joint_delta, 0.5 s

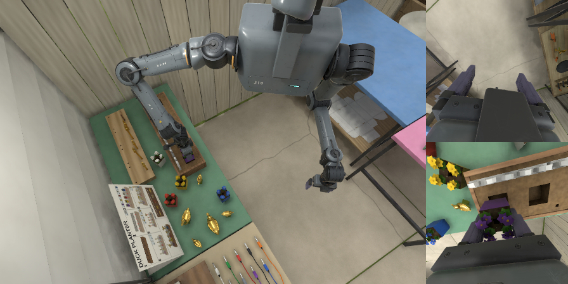R joints 66 77 -125 115 -37 -26 -11, 224 -400 933, -1 1 -100, -79 -61 0, 55. L joints -21 -5 13 108 -8 -86 -5, 299 299 897, 0 0 -100, 0 -100 0, 94. Torso joints 643. Base. Camera 731 -94 2117, -45 -13 -89, -17 98 -6

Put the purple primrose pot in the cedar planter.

R465498511479529504463490 L499501499501500499501500 B500500500
